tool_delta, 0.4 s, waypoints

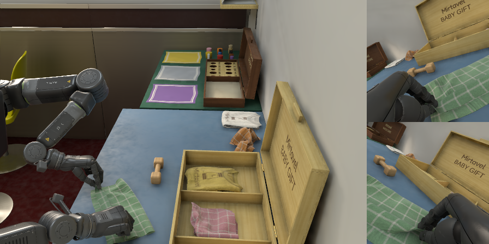R -177 739 749, 25 90 35, 82 -39 42, 0, tips 14 37 126, 25 49 125, 7 51 127, -10 43 56, -22 42 51. L -296 739 952, 46 88 -12, -84 39 -37, 0, tips 16 -46 124, 25 -50 126, 6 -49 124, -10 -43 56, -22 -42 51. Base. Camera 1561, -1 47 88, 100 1 0

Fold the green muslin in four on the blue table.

R500493496500499501500t502502497i499510500m500509498r500499504l500499503 L501506498500500500501t500508500i499492500m500488501r500501503l501501503 B500500500
